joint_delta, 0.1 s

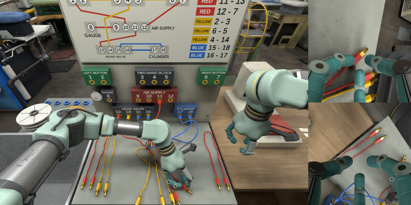R joints 86 57 -80 127 133 -129 5, 405 -291 1099, 5 -13 -99, -34 93 -14, 27, tips 0 -21 147, 19 10 147, -19 11 147. L joints 73 10 -103 90 121 -64 136, 353 -113 920, -39 -41 -82, -56 -60 57, 19, tips 0 18 146, 15 -9 146, -15 -9 146. Torso joints 485. Base. Head 0 40. Camera 112 -2 1530, 76 0 -65, 0 -100 0

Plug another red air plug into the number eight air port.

R500500500500500500500499t500500499i500500500m499501500 L473497501480494508475503t500501501i502500501m498499501 B500500500
